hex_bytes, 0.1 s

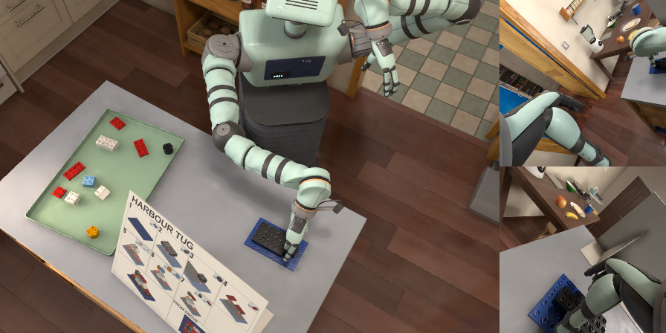R 124 1137 435, -2 100 1, -50 -1 -86, 60, tips 13 -10 103, 13 89 104, 5 36 63. L 332 865 781, 0 100 0, -52 0 86, 81, tips 13 10 103, 18 -89 104, 3 -90 105. Base. Camera 1199, 0 86 51, 100 0 0

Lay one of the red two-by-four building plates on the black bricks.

7948048028017FC81C5D17FF8317F38007C27FF8008008007FB7FF800800800800000800800800800800800800800800800800800
